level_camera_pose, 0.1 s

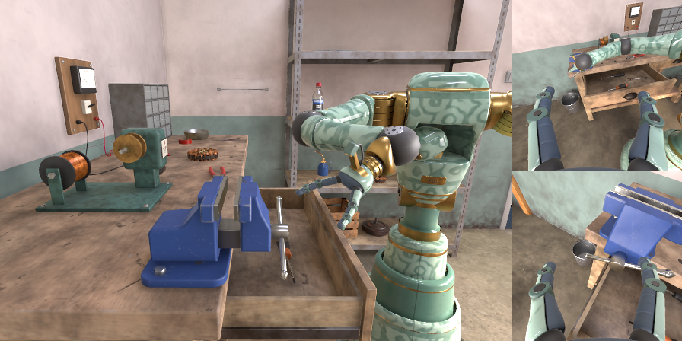R 101 177 432, -80 49 -35, -50 -20 84, 83, tips 0 -50 96, 0 49 97. L 523 10 512, -97 21 13, 17 17 97, 83, tips 0 50 96, 0 -49 97. Camera 1162, 0 27 96, 100 0 0
R525544358420549465450480584083t500500500i500500500 L631503378403521513517517597083t500500500i500500500

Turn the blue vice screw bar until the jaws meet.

R519546360420549464450480584083 L631502378
